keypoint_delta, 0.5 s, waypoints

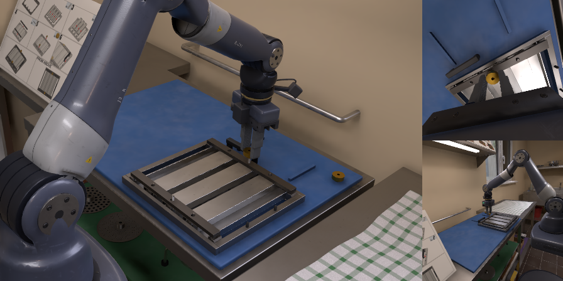R 117 611 994, -1 100 0, 51 0 -86, 27. Base. Camera 694, 3 51 86, 100 -5 0

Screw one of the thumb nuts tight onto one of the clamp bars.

R499505499508500491496500510
